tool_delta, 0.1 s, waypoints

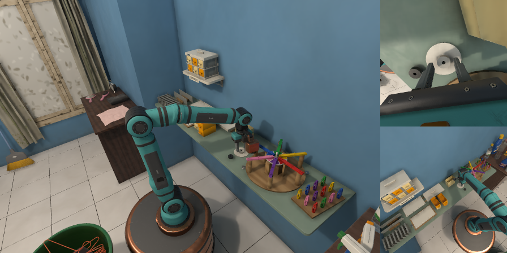R 217 835 985, 0 100 0, 95 0 32, 45. Base. Camera 1718, -6 55 84, 99 11 0

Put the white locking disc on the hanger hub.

R501500506500500499500 B500499500
